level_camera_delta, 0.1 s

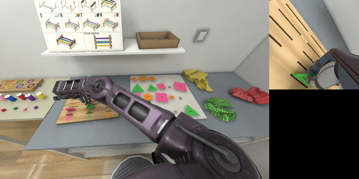R -308 502 342, 27 93 -26, -2 27 96, 0, tips 13 31 104, 21 42 106, 5 45 105, -8 35 50, -18 34 46. Base. Head -28 47. Camera 562, 0 73 68, 100 0 0

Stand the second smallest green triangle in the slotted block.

R500503500500500500499t501504499i499498499m500498499r500500499l501500499 B500500500 E500500
